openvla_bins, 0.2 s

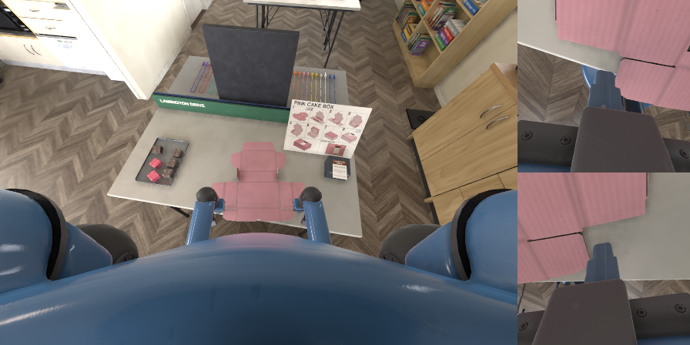R 210 194 888, 0 45 89, 100 -1 0, 0. L -208 196 887, 0 46 89, 100 -1 0, 0. Base. Head 0 63. Camera 919, 0 -45 -89

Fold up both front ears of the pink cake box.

125 135 138 128 128 128 0 130 135 138 128 128 128 0 128 128 128 128 128
